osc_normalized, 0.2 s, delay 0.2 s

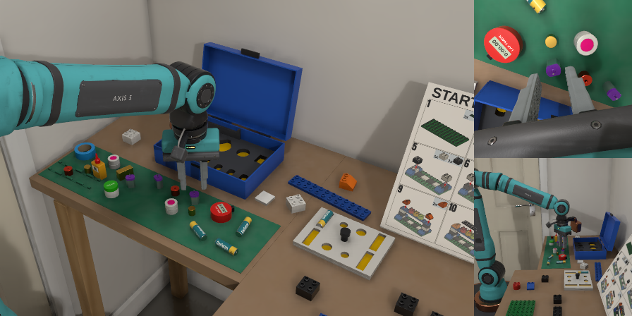R 517 -34 838, 0 0 -100, -60 80 0, 31. Camera -196 -624 1582, 67 45 -59, 56 -83 0

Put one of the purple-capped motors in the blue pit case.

[0.002, 0.003, -0.035, 0.000, 0.001, 0.014, 0.43]
